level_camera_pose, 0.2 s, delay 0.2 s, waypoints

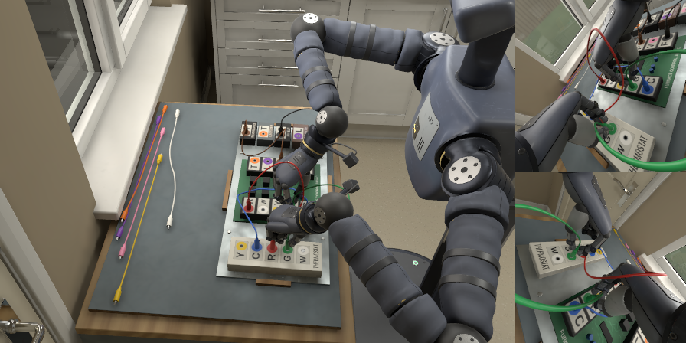R 89 894 782, 0 100 0, -87 0 -50, 2, tips 14 37 125, 24 54 126, 6 54 125, -10 40 66, -21 39 60. L 74 892 663, -1 100 0, 77 1 -64, 7, tips 15 -35 124, 24 -57 125, 6 -58 126, -10 -40 66, -22 -39 60. Base. Camera 977, 0 71 70, 100 -1 0
R522724445500600500413500450002t500500500i500500500m500500500r500500500l500500500 L518723416499600500577501436007t500500500i500500500m500500500r500500500l500500500 B500500500

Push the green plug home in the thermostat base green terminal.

R522724445500600499413499450000t501510497i499496498m500499499l500500499 L519724415500600501577500437005t500502500i500505500m501504499r500500499l500501500
